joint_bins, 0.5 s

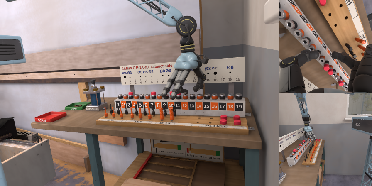R joints 28 68 -45 84 57 51 141, 495 -638 112, 1 -2 -100, -60 80 -3, 36, tips 0 -31 158, 30 123 158, 0 29 160, -30 124 158. Torso joints 677. Base. Camera -398 -556 311, 97 16 -20, 14 -98 -10

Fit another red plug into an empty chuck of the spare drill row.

163 144 129 104 129 134 114 60 128 128 128 128 128 128 128 128 128 128 129 127 128 128 128 128
